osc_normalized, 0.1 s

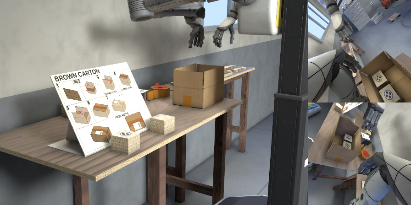R 453 -398 292, 6 -17 -98, 38 92 -13, 77, tips 11 4 134, 25 98 136, 6 97 136, -12 98 131. L 458 -85 303, 12 2 -99, -11 99 1, 74, tips 11 -5 134, 25 -96 136, 6 -96 135, -12 -97 131. Base. Camera -648 1622 485, 61 -75 -24, -78 -63 0

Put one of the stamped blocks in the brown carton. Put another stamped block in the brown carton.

[0.001, -0.003, -0.001, 0.000, 0.000, 0.000, -0.50, 0.000, 0.000, 0.000, 0.000, 0.000, 0.000, 0.000, 0.000, 0.000, 0.000, 0.000, 0.000, 0.000, -0.002, 0.000, 0.000, 0.000, 0.000, -0.43, 0.000, 0.000, 0.000, 0.000, 0.000, 0.000, 0.000, 0.000, 0.000, 0.000, 0.000, 0.000, 0.000, 0.007, 0.003]
